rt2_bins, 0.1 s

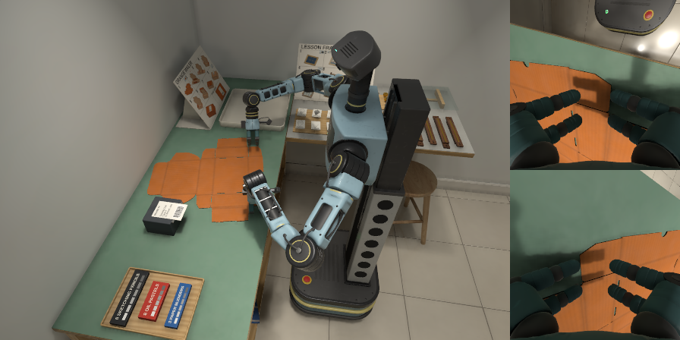R 447 -227 18, -8 41 -91, -17 89 42, 33, tips 19 -24 109, 19 24 109, -19 24 109, -19 -24 109. L 382 109 18, 8 -42 -90, -17 89 -43, 33, tips 19 25 109, 19 -24 109, -19 -24 109, -19 25 109. Base. Camera 212 992 1027, 14 -72 -68, -99 -16 -3

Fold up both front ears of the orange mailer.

0 128 128 123 128 128 128 180 128 128 128 128 128 128 128 128 128 128 128 128 128 128 124 129 128 128 179 128 128 128 128 128 128 128 128 128 128 128 128 128 128 128
